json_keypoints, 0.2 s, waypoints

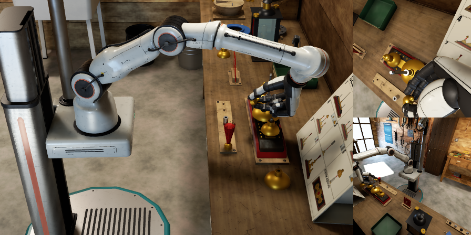R 617 -74 161, -77 38 -51, 62 26 -74, 17, tips 21 46 176, 34 84 178, 9 85 178, -15 60 80, -31 59 72. Base. Camera 325 -1452 1040, 1 82 -57, 100 -2 -1
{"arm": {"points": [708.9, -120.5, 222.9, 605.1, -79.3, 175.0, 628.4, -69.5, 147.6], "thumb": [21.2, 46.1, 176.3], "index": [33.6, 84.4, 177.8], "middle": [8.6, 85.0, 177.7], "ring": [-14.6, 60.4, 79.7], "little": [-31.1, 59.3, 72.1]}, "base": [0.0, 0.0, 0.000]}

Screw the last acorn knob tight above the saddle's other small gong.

{"arm": {"points": [714.4, -111.1, 235.8, 617.4, -84.5, 169.4, 632.3, -74.0, 155.6], "thumb": [22.4, 62.5, 171.3], "index": [31.9, 75.6, 175.0], "middle": [8.2, 77.9, 174.7], "ring": [-14.9, 60.8, 79.6], "little": [-30.3, 59.0, 72.4]}, "base": [0.0, 0.1, 0.000]}
